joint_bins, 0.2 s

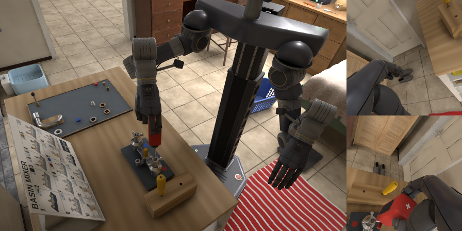R joints 18 81 -47 79 67 -92 2, 558 -32 1149, 0 1 -100, 68 73 0, 36, tips 17 21 124, 24 72 125, 7 71 125, -10 43 56, -22 42 51. L joints 75 30 -32 130 45 -115 -8, 347 351 1016, 0 0 -100, -100 0 0, 96, tips 15 12 123, 21 -106 124, 4 -106 125, -13 -107 122, -28 -104 102. Torso joints 599. Base. Camera 937 320 1693, -58 -43 -70, -62 78 4

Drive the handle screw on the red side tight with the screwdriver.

127 129 130 124 134 127 115 55 128 128 128 128 128 128 128 128 128 128 128 128 128 128 128 128 128 128 128 128 128 128 255 128 128 128 128 128 128 128 128 128 128 128 128 128 128 128 128 128 128 128
